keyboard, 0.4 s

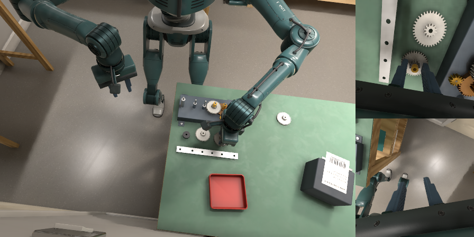R -155 574 361, 0 100 -1, -90 -1 -45, 37. L 196 713 255, 0 100 0, 11 0 99, 29. Base. Camera 735, 4 91 42, 100 -5 0

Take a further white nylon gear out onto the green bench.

L> a6 r58 w25
